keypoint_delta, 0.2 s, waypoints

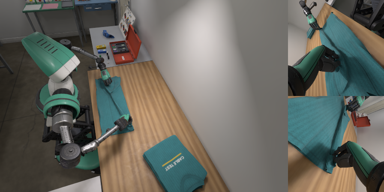R -85 1057 659, 40 91 13, -30 0 95, 0, tips 17 50 121, 23 60 127, 3 52 124, -12 48 122, -27 51 109. L -306 1043 1084, 17 98 6, -30 -1 95, 0, tips 21 -46 122, 25 -59 127, 5 -51 124, -12 -49 122, -28 -51 110. Base. Camera 1100, 3 74 67, 100 -4 0

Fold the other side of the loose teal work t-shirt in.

R500503499502498501502499501t503524486i496473489m501492496r500500500l500500500 L504503500499500506502501498t499472484i495524490m500506496r500500500l500500500 B500500500
